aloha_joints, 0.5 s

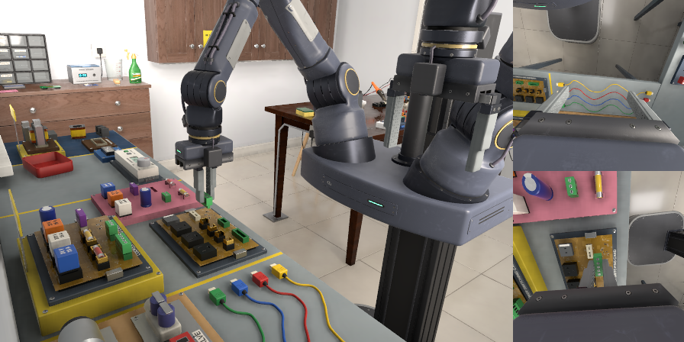R joints -11 41 -5 100 -25 44 -63, 477 -155 71, 0 0 -100, -100 2 0, 14. L joints -22 2 -17 109 -21 72 12, 361 255 265, 0 0 -100, 0 100 0, 110. Torso joints 516. Base. Camera 855 522 414, -57 -75 -35, -80 60 3
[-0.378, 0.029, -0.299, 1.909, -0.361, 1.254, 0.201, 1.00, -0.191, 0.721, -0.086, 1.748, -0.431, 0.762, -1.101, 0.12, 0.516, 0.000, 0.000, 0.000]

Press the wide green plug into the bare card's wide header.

[-0.378, 0.029, -0.299, 1.911, -0.360, 1.252, 0.201, 1.00, -0.418, 0.842, -0.085, 1.711, -0.392, 0.751, -0.887, 0.00, 0.517, 0.000, 0.000, 0.000]
